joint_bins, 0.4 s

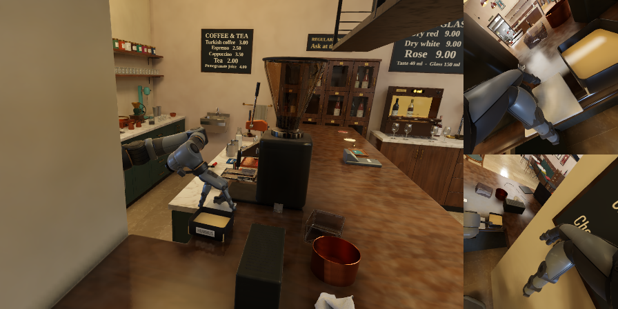R joints 165 42 -90 58 124 -111 55, 370 -2 470, 0 0 -100, 100 0 0, 96, tips 17 -13 122, 29 106 123, 6 107 125, -18 107 121. L joints 84 92 -77 117 64 -88 93, 587 375 13, 3 5 -100, -66 -75 -6, 75, tips 17 15 121, 30 -113 120, 6 -39 105, -12 -36 101. Torso joints 711. Camera 1359 -63 477, -81 52 -29, 53 85 4

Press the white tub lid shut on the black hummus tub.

128 128 128 128 128 128 128 255 128 128 128 128 128 128 128 128 128 128 128 128 127 128 128 129 127 129 129 199 128 128 128 128 128 128 128 128 128 128 128 128 128
